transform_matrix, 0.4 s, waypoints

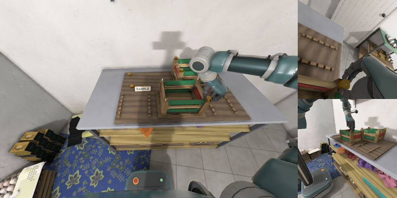R 449 -335 965, -1 0 -100, -33 -94 0, 18, tips 15 31 124, 24 64 125, 7 65 126, -11 43 56, -22 42 51. Base. Camera 130 -29 1358, 63 0 -77, -2 -100 -2
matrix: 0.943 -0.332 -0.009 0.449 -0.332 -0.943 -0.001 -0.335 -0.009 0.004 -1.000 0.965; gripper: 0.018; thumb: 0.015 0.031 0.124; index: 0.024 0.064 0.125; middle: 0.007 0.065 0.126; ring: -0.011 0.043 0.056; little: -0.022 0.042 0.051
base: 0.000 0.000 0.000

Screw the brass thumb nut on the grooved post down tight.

matrix: 0.994 -0.114 -0.004 0.448 -0.114 -0.994 -0.002 -0.335 -0.004 0.002 -1.000 0.967; gripper: 0.022; thumb: 0.015 0.030 0.125; index: 0.024 0.067 0.126; middle: 0.007 0.068 0.126; ring: -0.011 0.043 0.055; little: -0.021 0.041 0.052
